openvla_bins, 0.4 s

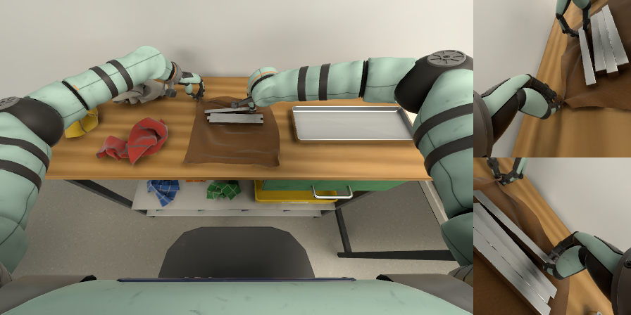R 50 -171 643, 0 46 89, -8 -88 46, 9, tips 12 31 103, 15 52 105, 3 52 105. L -142 -218 665, 2 45 89, -78 57 -27, 0, tips 13 -37 102, 19 -47 105, 4 -45 103. Base. Head 0 55. Camera 1353, 0 -47 -88

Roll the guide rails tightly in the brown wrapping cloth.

128 126 125 128 128 128 0 128 128 128 128 128 128 128 128 128 128 128 128 128 128 128 0 128 128 128 128 128 128 128 128 128 128 128 128 128 128
